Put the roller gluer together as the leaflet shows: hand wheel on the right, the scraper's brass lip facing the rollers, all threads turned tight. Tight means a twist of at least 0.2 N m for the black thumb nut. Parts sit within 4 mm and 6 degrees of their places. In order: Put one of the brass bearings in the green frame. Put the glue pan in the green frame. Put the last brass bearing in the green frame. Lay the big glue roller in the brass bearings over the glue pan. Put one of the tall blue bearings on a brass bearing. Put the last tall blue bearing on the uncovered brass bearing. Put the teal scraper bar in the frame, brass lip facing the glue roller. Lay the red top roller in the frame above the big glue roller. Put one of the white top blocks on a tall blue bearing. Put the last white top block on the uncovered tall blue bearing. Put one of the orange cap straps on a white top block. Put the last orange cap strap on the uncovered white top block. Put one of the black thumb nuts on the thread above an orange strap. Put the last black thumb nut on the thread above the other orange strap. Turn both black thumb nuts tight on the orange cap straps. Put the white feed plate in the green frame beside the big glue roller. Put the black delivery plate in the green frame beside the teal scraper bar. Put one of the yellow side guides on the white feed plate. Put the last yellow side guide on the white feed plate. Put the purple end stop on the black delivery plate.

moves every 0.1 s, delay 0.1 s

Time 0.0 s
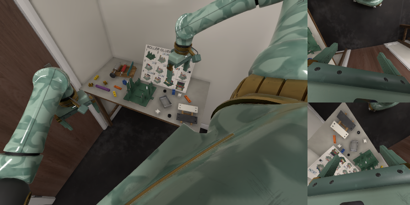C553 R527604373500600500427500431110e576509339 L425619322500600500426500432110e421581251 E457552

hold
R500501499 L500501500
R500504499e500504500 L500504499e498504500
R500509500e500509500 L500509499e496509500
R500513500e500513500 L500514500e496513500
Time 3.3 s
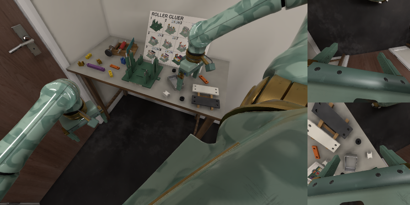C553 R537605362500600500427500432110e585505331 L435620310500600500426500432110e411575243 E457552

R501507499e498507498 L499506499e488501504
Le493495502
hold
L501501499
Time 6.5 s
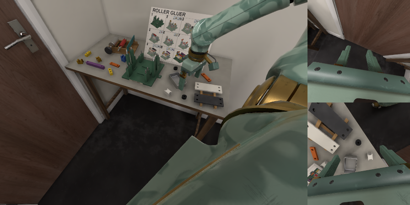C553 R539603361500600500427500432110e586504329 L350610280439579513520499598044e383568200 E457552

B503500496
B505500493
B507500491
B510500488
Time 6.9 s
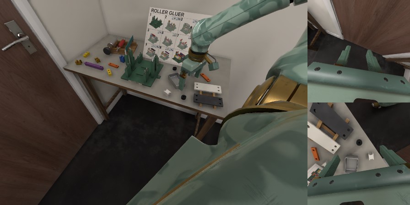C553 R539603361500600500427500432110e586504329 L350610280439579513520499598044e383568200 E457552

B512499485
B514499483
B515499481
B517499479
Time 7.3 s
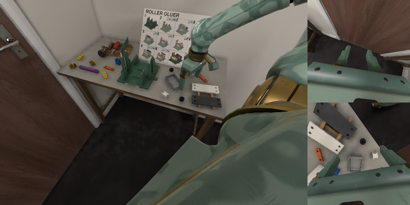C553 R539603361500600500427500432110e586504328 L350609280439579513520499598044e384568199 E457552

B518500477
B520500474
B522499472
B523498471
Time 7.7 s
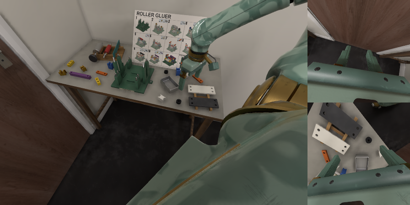C553 R539603361500600500427500432110e586504329 L350610280440579513520499598044e384568198 E457552

B524498470
B526499468
B527499467
B527499466
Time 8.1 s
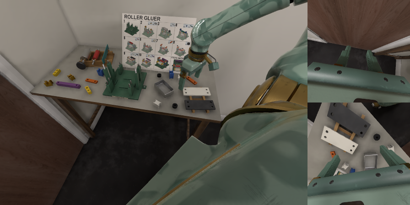C553 R539603361500600500427500432110e586504329 L350609280439579513520499598044e384568198 E457552

B527498465
B528498464
B528499464
B529499464
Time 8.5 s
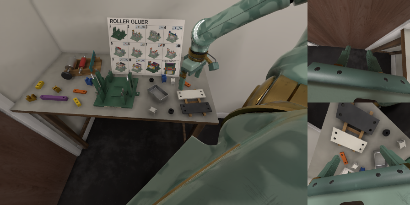C553 R539603361500600500427500432110e585504328 L350609280439579513520499598044e384568197 E457552

B529498464
B528498465
B528499465
L500499499 B527499465
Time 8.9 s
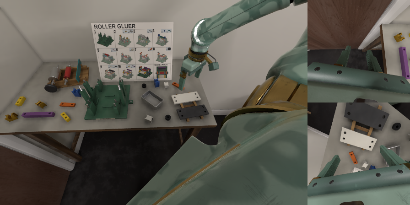C553 R539603360500600500427500432110e586504328 L350610280439579513520499598044e384568197 E457552

B526498466
B526498468
B525499469
B524499470
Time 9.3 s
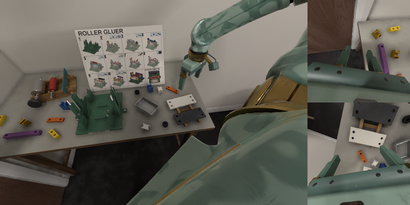C553 R539603361500600500427500432110e586504328 L350609280439579513520499598044e384568198 E457552

B523499472
B521499473
B519499475
B518499478
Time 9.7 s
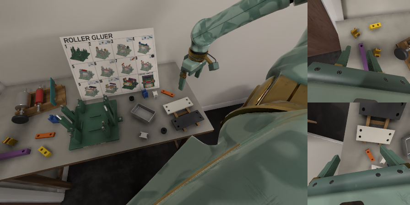C553 R539603360500600500427500432110e586504328 L350610280440579513520499598044e384568198 E457552

B516500480
B514500482
B512499484
B511499487
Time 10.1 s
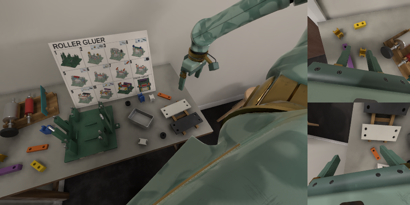C553 R539603361500600500427500432110e586504328 L350610280440579513520499598044e384568199 E457552

B508500490
B506500492
B504500495
hold
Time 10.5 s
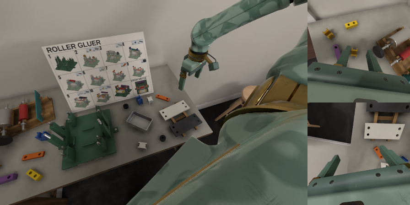C553 R539603361500600500427500432110e586504329 L350610280440579513520499598044e383568200 E457552

hold
hold
E504500
E523498
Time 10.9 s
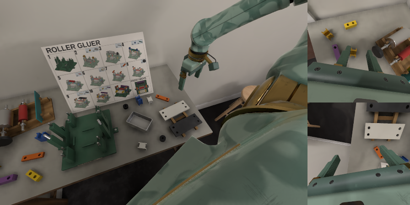C553 R539603361500600500427500432110e586504329 L350609280439579513520499598044e383568200 E457552

E554496
E588493
E612491
E620490
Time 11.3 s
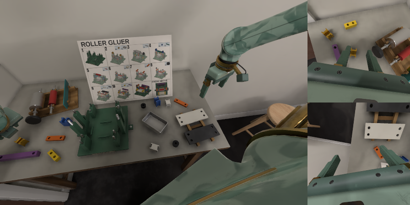C552 R569603346500600500412500452110e607504303 L366610315445579528544499590044e379568230 E471551

E611491
E585493
hold
hold
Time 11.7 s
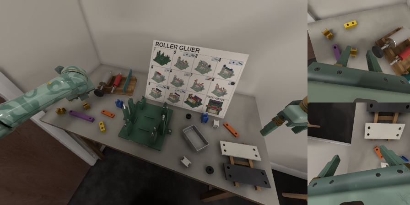C549 R612604303500600500400500495110e627505247 L415610364462579549579499561044e389569282 E497549

hold
hold
hold
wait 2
R483500504500498500500 L495514496500497500500
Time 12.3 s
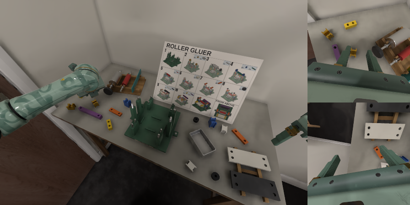C549 R615604297500600500400500500110e628505241 L422611367465579551582499558044e392569286 E500549

R465500508500496500500 L492528493500495500500
R454501511500494500500 L493530495500496500500
R448503513500492500491 L498524498
R446506514500492501500 L501521499
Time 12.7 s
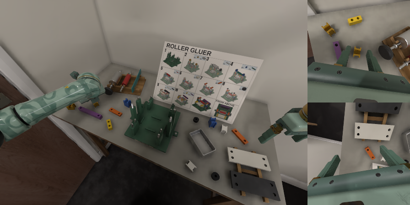C549 R602604300501600500400501494110e626504249 L419620366462579549578500562044e392573285 E500549

R446507514501491501486 L500520500
R446509514501491501500 L500515500
R445510513500491501496e476512543 L500509499
R445512513500490501500e483527539 L500504499
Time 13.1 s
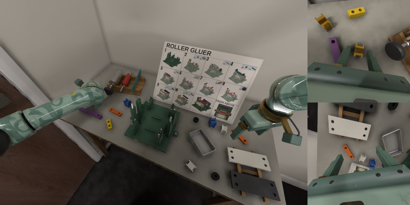C549 R578608307501600500402501481090e614502270 L419629366462579549578500562044e394576284 E500549

R448514513501491501500e480527537 L500502500500500501460
R451515513501492501500e476526535 L500500500500500501460
R456517512500493501500e475524531 L500500500500500500468
R469517508501495501500e479517523
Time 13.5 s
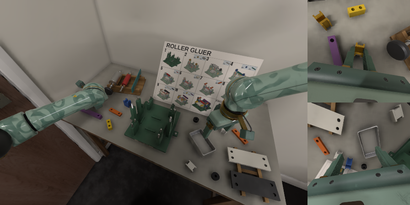C549 R555614312501600500405501468086e604513287 L419630365461578549578500562022e394576284 E500549

R482515504501497501500e484511514 L500499499
R493509502e494506506
Re500504501
R500500500
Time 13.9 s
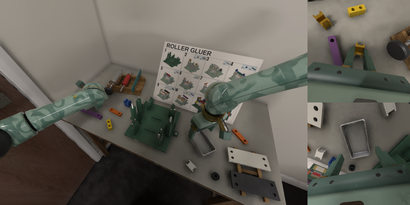C549 R546620315500600500407500463086e597519294 L419630365462578549578500562022e394576284 E500549

hold
hold
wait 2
L500498500
hold
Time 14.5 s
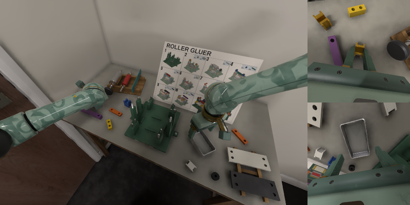C549 R546621315500600500407500463086e597519294 L419630366461578549578500562022e394576284 E500549

hold
hold
L501488499500501500500
L504477497499503500500
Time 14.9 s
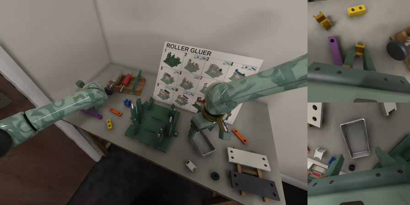C549 R546621315500600500407500463086e598519294 L419630365462579549578500562022e394576284 E500549

L515470493497509499500
L528467488496515498500
L539465484495520498500
L545465482495524498500
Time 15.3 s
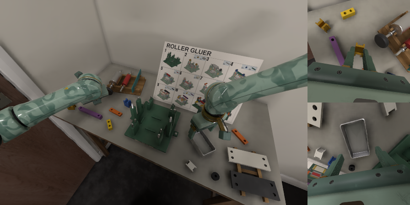C549 R546621315500600500407500463086e598519294 L428616362472581551588501548022e391572284 E500549

L549466481497527498500
L550468480498529498500
L551468480500529498500
L552468479502529498500
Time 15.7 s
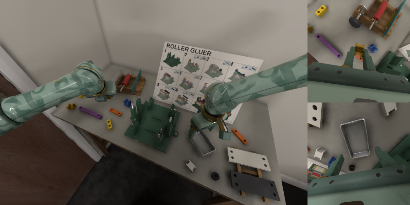C549 R546621315500600500407500463086e598519294 L449602353495584554600500508022e390567286 E500549

L552470479503527498500
L550472480504525499500
L543479482505520499500
L534487486504514499500
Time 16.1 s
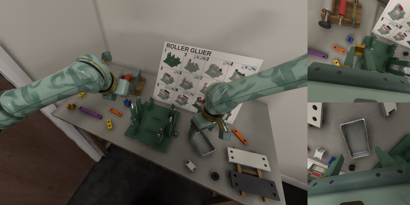C549 R546621315500600500407500463086e597519294 L471589345518581556595500470022e394564291 E500549

L521499491503508499500
L510507495502504499500
L503506497
L501501499
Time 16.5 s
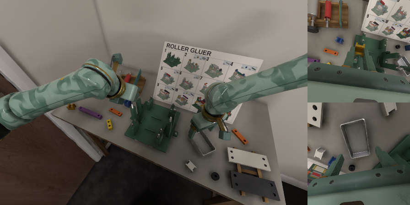C549 R546621315500600500407500463086e597519294 L479590341525578557591500459022e398566292 E500549

hold
hold
R500506500 L499512499498500501500
R500513500e498511504 L498523498496501502500
R500516500500501499500e501517504 L499520498
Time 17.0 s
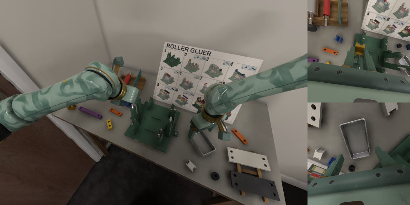C549 R546623315500600500407500463086e597520295 L479594341525580555591500459022e398567292 E500549

R499515500 L500512499
R500511499501500500500 L500509499
R500507499 L499508499
R500504499 L500509499
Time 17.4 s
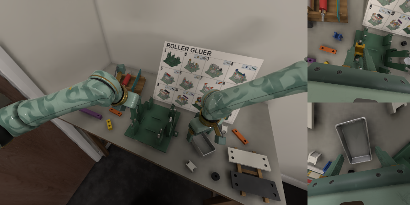C549 R546628315500600501407501464086e597525296 L479599341524581554591500458022e398570290 E500549

R500502500500500500460 L500514499
R500500500500500500460 L499522499
R500499499500500500460 L499528499
R500499499500500500490 L500531499
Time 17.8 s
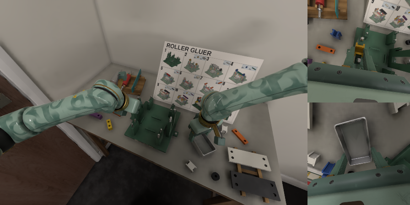C549 R546629315500600501407501463063e597526297 L479609341525580554591500458022e398576287 E500549

R500500500500500500490 L500531499
R500499500500500500490 L500523499
L499515499
L500508498
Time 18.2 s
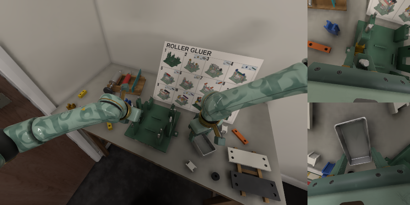C549 R546629315500600501407500463063e597526297 L479619341524581554591500458022e398580285 E500549

L500505499
hold
hold
hold
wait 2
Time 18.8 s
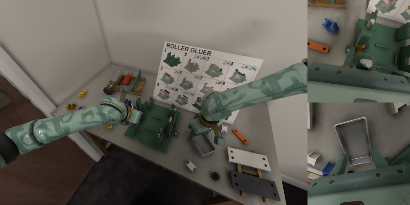C549 R546629315500600501407500463063e597526297 L479621341524580554591500458022e398581284 E500549

hold
hold
hold
R500498499
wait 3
L499501499499500500510
L499501499499500500509
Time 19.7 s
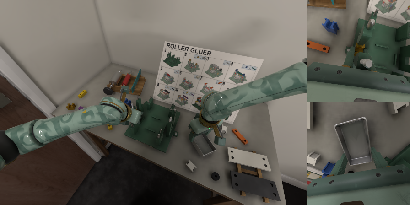C549 R546629315500600501407500464063e597526297 L479621341525580554591500458022e398581284 E500549

hold
hold
R500492499e504496497 L500491500
R501478499e508489493 L501479500501500500500
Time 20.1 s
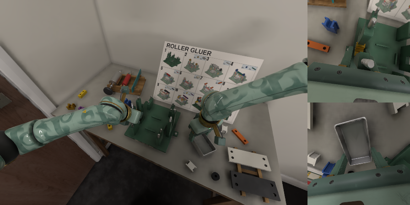C549 R546629315500600501407500464063e597526297 L478621341524581553591500458031e398581284 E500549

R502463499 L501467499
R503451498 L500459499
R504451498 L500454500
R503461498 L500455500
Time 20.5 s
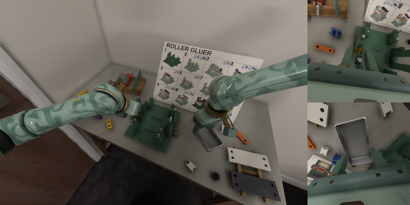C549 R547611315500600501407501463063e601516292 L478606341525580554591500458031e397575287 E500549

R502476499e505489491 L498461500499499500500
R501490500 L494471500497496500500
L481480501494490499500
L462485502490482498500
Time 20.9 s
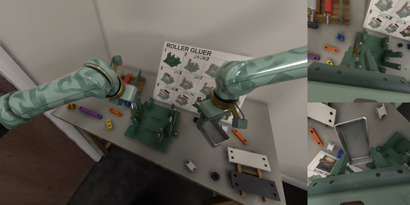C549 R548603314500600501407501463063e603510287 L476591341522582553593499463031e397565292 E500549

L447488502488474498500
L440491502486467499500
L437493502486463501504
L436494501488460502500
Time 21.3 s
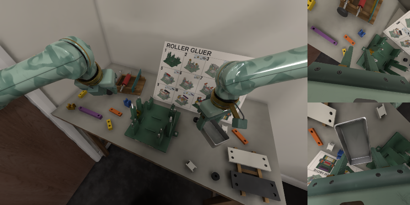C549 R548603314500600501407501463063e603510287 L453586342504591542600493505032e388555289 E500549

L436495501491459504504
L436495501494458506500
L437496501496458508504
L436496501499458510500
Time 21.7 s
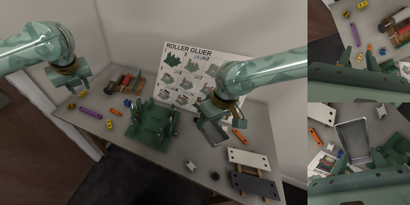C549 R548603314500600501407501463063e603510287 L425583343478594525577502563043e381544285 E500549

L435496501502459512500
L435496501505461513500
L437498501506464514500
L440500501507469514500
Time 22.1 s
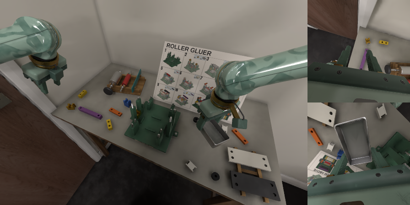C549 R548603314500600501407501463063e603510287 L397582343453588507527507596043e379536283 E500549

L451503501507477512500
L467508500505484509500
L481509500503491506500
L493504500
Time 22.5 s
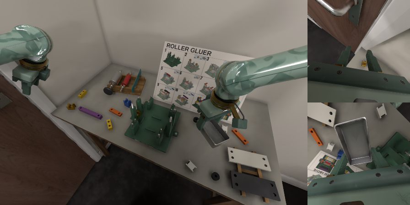C549 R548603314500600501407501463063e603510287 L379584344440580496494500600043e378536282 E500549

hold
hold
B501496501
B501484503
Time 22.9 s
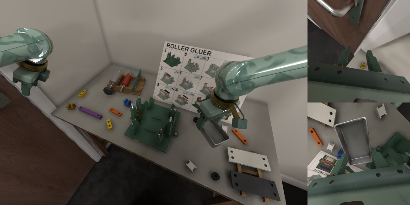C549 R548603314500600501407501463063e603510287 L378585344439579497494499600043e378537282 E500549

B502471505
B503466506
B503472505
L498501500 B501486503
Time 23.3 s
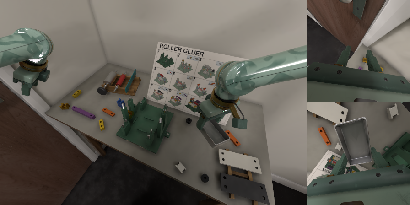C549 R547603314500600501407500463063e600510287 L378584344438579497494499600043e376537282 E500549

hold
hold
hold
hold
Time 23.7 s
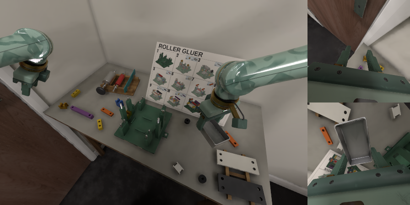C549 R548603314501600501407501463063e604510287 L378585344439579497494500600043e379537282 E500549

hold
hold
B500500499
B501504491
